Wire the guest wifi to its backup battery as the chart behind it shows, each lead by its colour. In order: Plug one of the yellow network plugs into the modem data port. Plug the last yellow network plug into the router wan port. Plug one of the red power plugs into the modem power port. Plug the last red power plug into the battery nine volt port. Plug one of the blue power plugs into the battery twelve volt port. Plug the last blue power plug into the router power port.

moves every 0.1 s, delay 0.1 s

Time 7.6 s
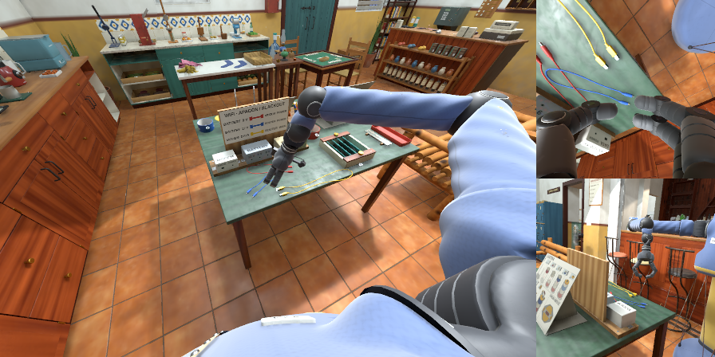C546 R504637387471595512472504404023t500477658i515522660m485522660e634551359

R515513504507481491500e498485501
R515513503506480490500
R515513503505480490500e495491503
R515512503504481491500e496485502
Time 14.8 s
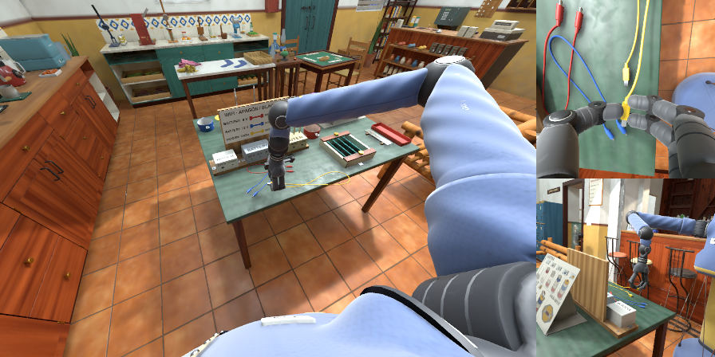C546 R500654397496599511527512405005t500485658i515512660m485514660e602534376

R453500512497505499500
R453501512497504499500
R452501511497504500500e447491511
R453504511498505499500e446489509
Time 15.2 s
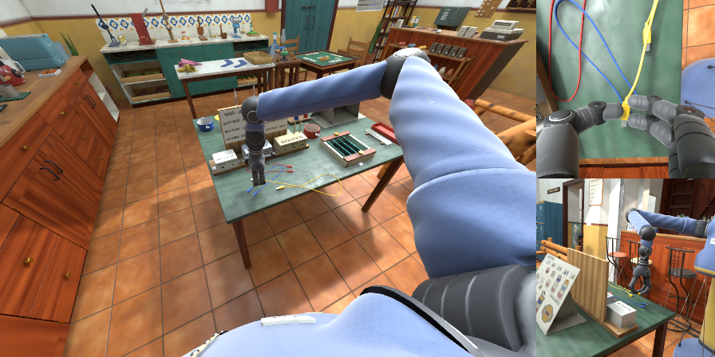C546 R479655402498600505521505402005t500485658i515512660m485514660e579533383

R456509510498505499500e451503507
R460519507497505499500
R467524505498504500500
R473525503499503500500
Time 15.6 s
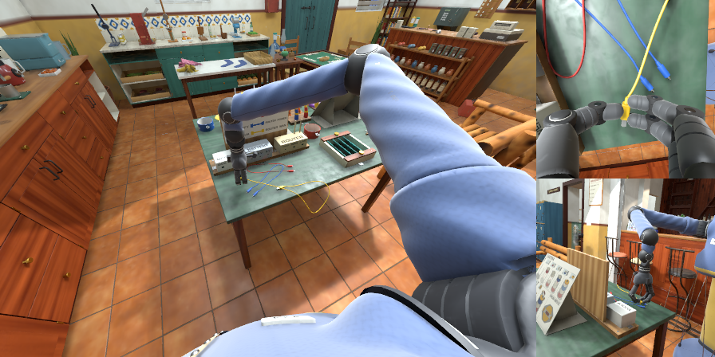C546 R461660407500600500513500401005t500485658i515512660m485514660e559536386

R484522501
R493515500
R498509499
R500504499
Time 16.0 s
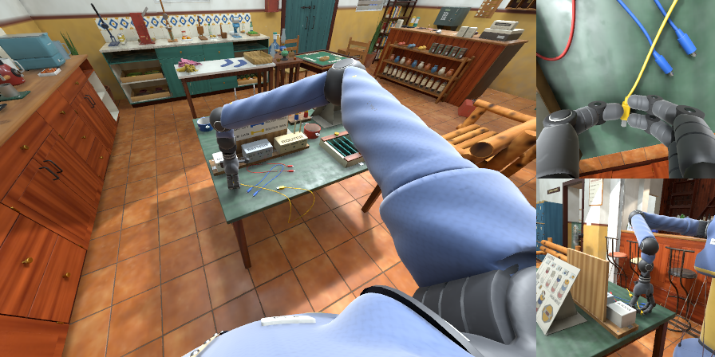C546 R455669407500600499511499401005t500485658i515512660m485514660e553542386

hold
hold
Ri500483490
Rt500515491i500487492m500485492
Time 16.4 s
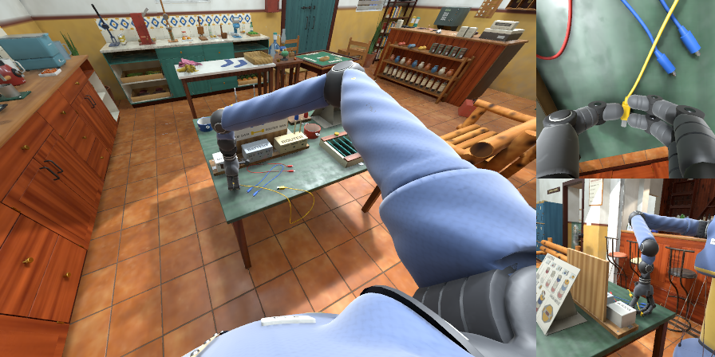C546 R455670408500600500511500401005t500485657i515512660m485514660e553542386

Rt500505497i500497497m500495497
Rt500496500i500506499m500504499
Rt500494501i500507500m500506500
Rt500493502i500507501m500506500
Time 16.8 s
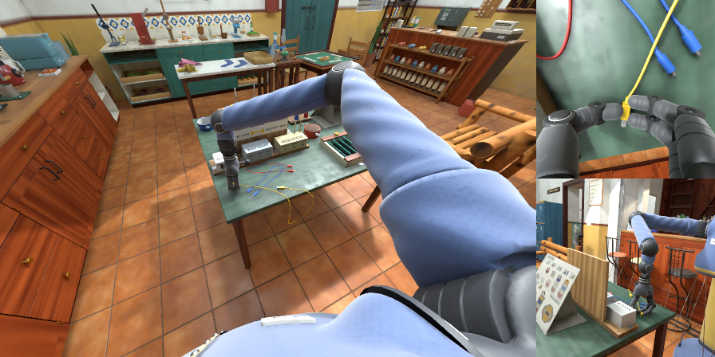C546 R455670408500600500511500401009t500484657i515515659m485516660e553543386

hold
Rt500499500i500501500m500501500
hold
R499495499t500501500
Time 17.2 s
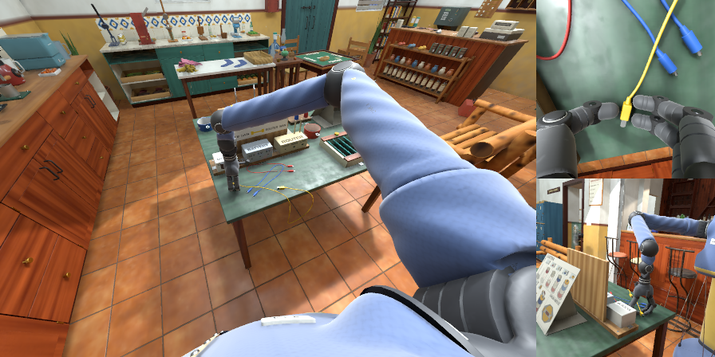C546 R455670407500600500511500401019t500479659i515520660m485520660e553543386

R499492499
R499489499
R500487499
R500490499
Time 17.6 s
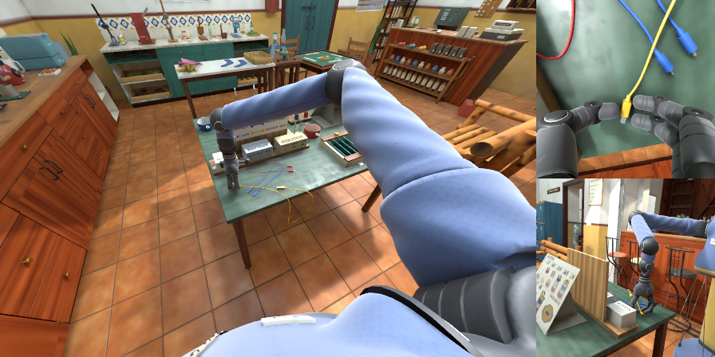C546 R455667407500600500511500401018t500479659i515519660m485520660e554540386

hold
hold
hold
hold
R499499499498503500500t500505500i500495500m500495500
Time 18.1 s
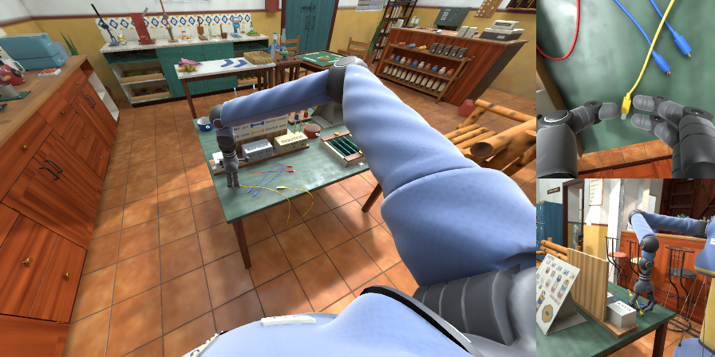C546 R455665407500600500511500401018t500479659i515519660m485520660e554540386

R497501500496506500500
R496504502493509499500i500495500m500495500
R495505502492510499500t500501499i500499499m500499499
R497505502494508500500t500507496i500494497m500494497e493509500
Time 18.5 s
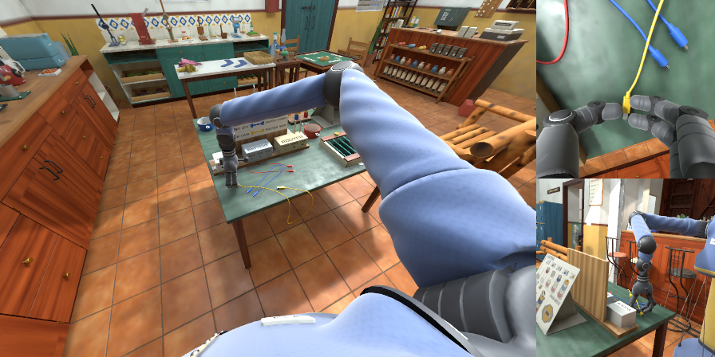C546 R454667408500600491499491400008t500484659i515514660m485515660e551544386

R499505500497505500500t500501499i500498499m500498499
R499503499t500507496i500493498m500493498
R499503499t500511494i500490496m500490496
hold
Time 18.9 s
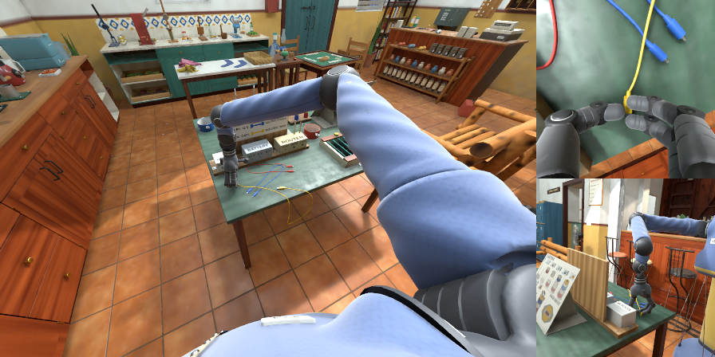C546 R454669409499599488494488401000t500490655i515508656m485508656e550545386

Rt500495504i500506505m500506505
Rt500491505i500510507m500508505
Rt500492505i500512508m500508505
R500502497t500497501i500512507m500507504
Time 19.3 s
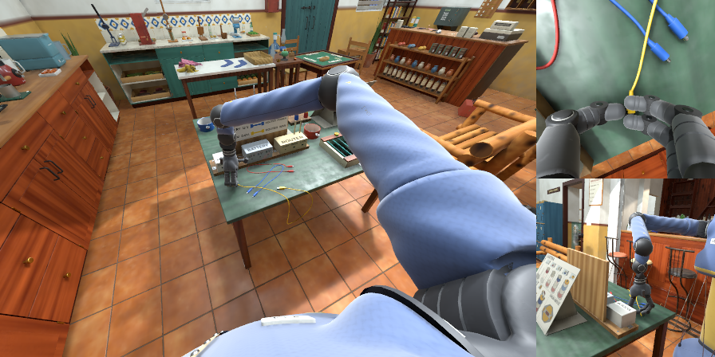C546 R454669409499599488494488401001t500485659i515509657m485509657e550545386

R500501496499500500500i500511507m500506504
R500500494t500501500i500510507m500507505
R499500493i500509506
R499501492501500500500i500508506
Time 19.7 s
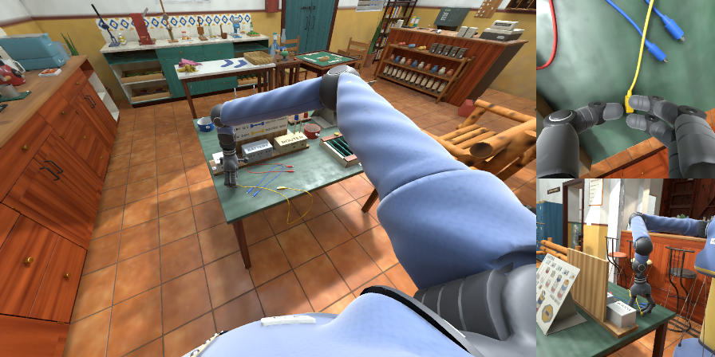C546 R454668408499599487494487401006t500485659i515514660m485514661e551545386

R499503493502499500500m500502502
R500503494502499500500m500499500
R500503495502500500500i500504504m500498499
R500501496i500498500
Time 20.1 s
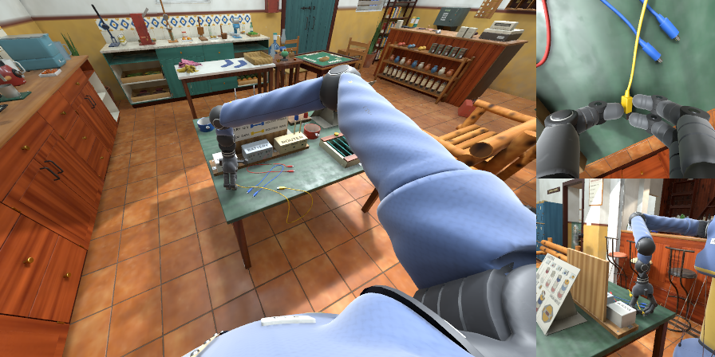C546 R454669406499599489495489401010t500486659i515520665m485515662e552545386

R499497495i500494496m500498498
R499497494i500493496
Rt500500499
R500499498i500496498
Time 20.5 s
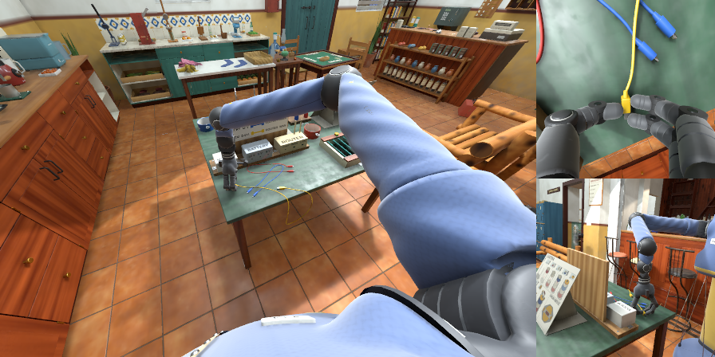C546 R453669404499599489495489401007t500485659i515515662m485514660e552545386

Rt500501499i500496498m500499500
Ri500496497
Rt500502499
R500499499499500500500m500498499
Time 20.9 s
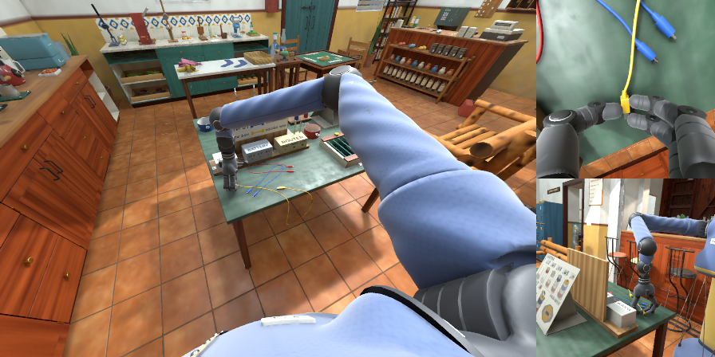C546 R453669404499599489495489401007t500484659i515514660m485514661e552545386

R499499498496500500500i500497498
R499499497494500500500t500503499
R499499497495500500500e494499500
R499499497496500500500i500497498e493494500
